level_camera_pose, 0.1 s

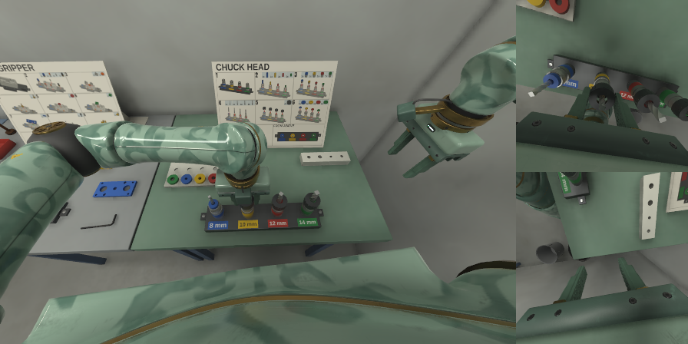R 342 327 243, 0 100 0, -11 0 99, 58. L -31 419 186, 0 100 0, 100 0 5, 41. Base. Camera 542, 0 84 55, 100 0 0
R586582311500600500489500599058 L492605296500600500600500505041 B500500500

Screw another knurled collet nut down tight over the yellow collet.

R585582311500600500489500599058 L492608297500600500600500505031
